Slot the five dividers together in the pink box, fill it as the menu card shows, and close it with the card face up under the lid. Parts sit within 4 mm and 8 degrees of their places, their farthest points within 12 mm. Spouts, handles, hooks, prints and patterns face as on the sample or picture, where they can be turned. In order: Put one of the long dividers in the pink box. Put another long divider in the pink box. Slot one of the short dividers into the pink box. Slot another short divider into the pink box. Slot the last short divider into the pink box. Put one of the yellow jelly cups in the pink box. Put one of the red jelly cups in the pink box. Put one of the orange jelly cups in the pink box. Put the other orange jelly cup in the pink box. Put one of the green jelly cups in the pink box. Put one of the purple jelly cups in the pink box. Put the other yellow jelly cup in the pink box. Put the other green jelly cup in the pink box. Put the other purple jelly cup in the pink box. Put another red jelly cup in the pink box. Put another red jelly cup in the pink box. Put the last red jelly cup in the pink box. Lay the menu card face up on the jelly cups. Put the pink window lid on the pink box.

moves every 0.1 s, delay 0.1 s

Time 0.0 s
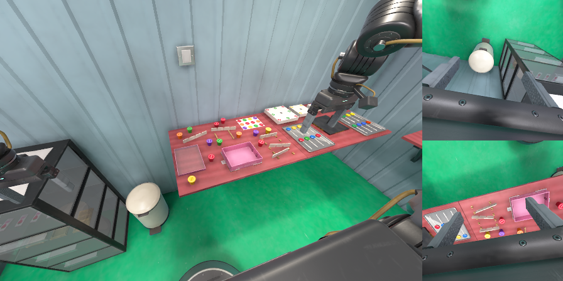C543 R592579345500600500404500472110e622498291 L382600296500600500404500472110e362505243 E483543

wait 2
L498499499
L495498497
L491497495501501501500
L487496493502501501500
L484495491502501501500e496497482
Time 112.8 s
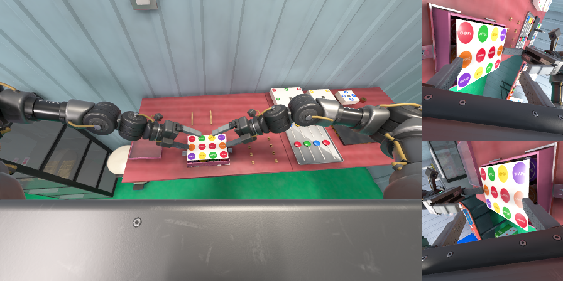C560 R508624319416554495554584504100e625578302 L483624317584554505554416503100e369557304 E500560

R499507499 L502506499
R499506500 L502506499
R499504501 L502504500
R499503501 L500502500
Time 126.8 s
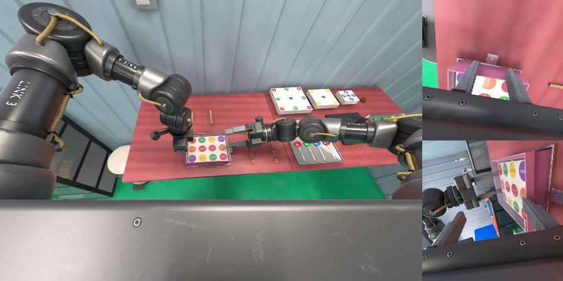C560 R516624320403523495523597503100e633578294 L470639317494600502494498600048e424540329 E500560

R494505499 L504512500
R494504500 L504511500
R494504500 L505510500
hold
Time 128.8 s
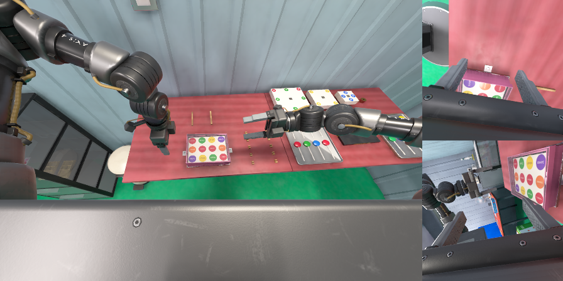C560 R529607320402521495521598503100e644567284 L457625316495600502495498600085e407527323 E500560

hold
hold
L506500501500500499500
L514501501499500497500
L528503502499499496500
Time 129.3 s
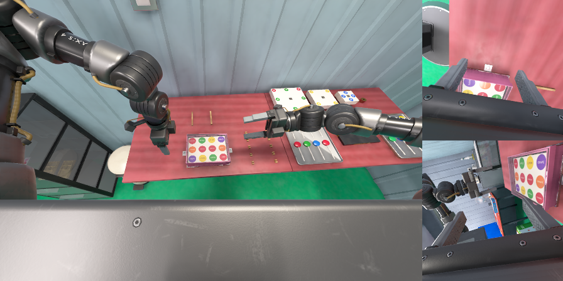C560 R529607320402521495521598503100e644567284 L458624316496600501495499600085e407527323 E500560

L539506502499499497500
L549511503e545510512
L552516503500500499500e550513511
L547520503e548516508
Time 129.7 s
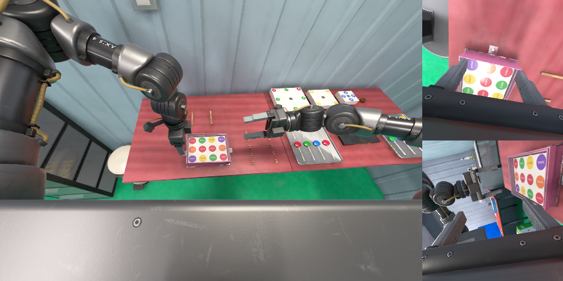C560 R529607320402521495521598503100e644566284 L474627317499600500494500600085e418530326 E500560

L539522502
L524521501
L513517501
L504511501
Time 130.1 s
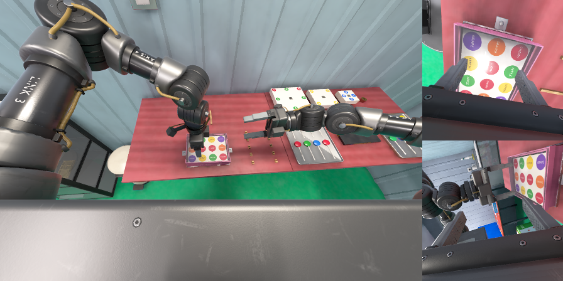C560 R529607320402521495521598503100e643566284 L487635318499600500494500600085e434537329 E500560

L501507500
L499503500
L498503499
R500500500 L496503499
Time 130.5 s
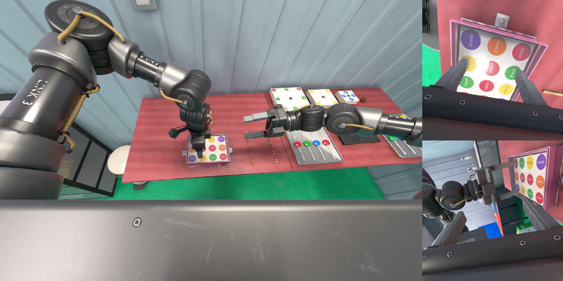C560 R529607320402521495521598503100e644566284 L488637318500600500494500600085e436539329 E500560

L495503499
L494502499
hold
hold
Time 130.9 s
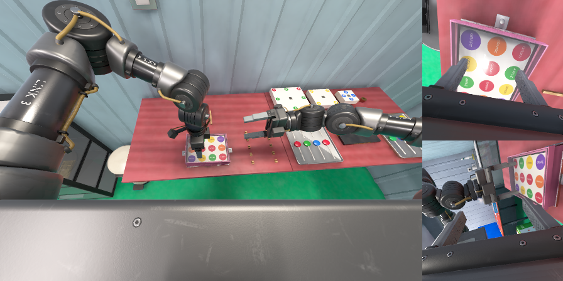C560 R529607320402521495521598503100e643566284 L487637318500600500494500600085e434539329 E500560

L498501500
hold
L500502500
L500504500
L500505500
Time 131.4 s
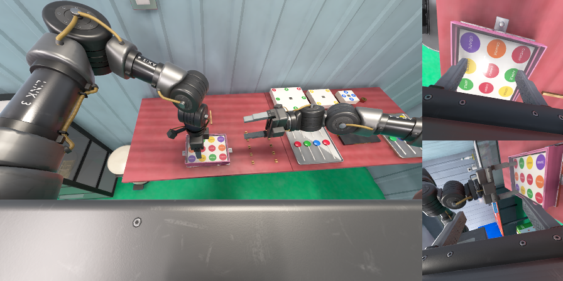C560 R529606320402521495521598503100e643566284 L486638318500600500494500600085e434540329 E500560

L501506500
L501506500
L501507500
L501506500
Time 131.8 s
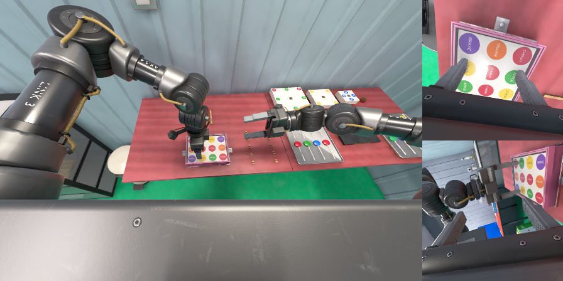C560 R529606320402521495521598503100e644566284 L486640318500600500494500600085e435541330 E500560

hold
L501504500
L501500500
L499493500
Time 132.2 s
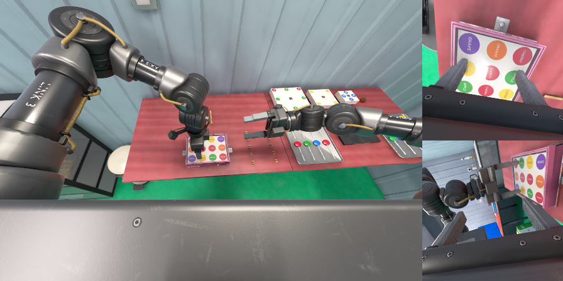C560 R529607320402521495521598503100e644566284 L487640318500600500494500600085e435541330 E500560

L496484500
L488474499
L476469498
L464470498e463471492
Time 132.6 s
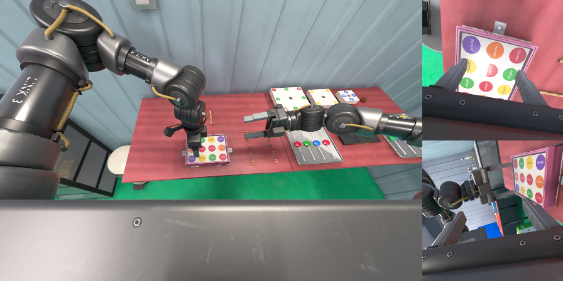C560 R529606320402521495521598503100e643566284 L484633318500600500494500600085e432537329 E500560

L453474497
L451481496
L455488497
L465493498
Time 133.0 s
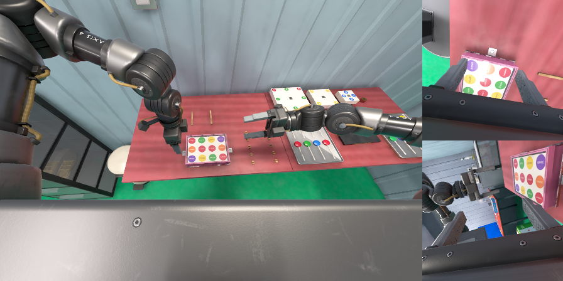C560 R529606320402521495521598503100e644566284 L466624317500600500494500600085e415528325 E500560

L477497499
L488499499
L495500499
hold
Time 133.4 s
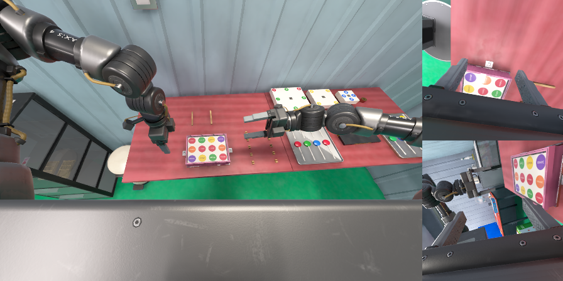C560 R529606320402521495521598503100e644566284 L458622316500600500494500600085e404527322 E500560

hold
hold
hold
hold
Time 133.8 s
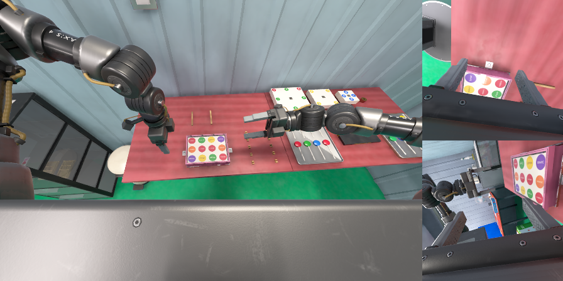C560 R529606320402521495521598503100e644566284 L458622316500600500494500600085e403527322 E500560

hold
hold
hold
hold
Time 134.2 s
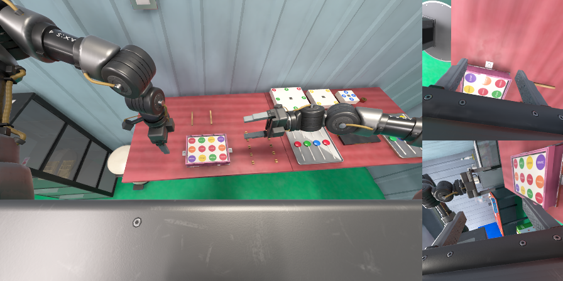C560 R529606320402521495521598503100e644566284 L458622316500600500494500600085e403527322 E500560

done
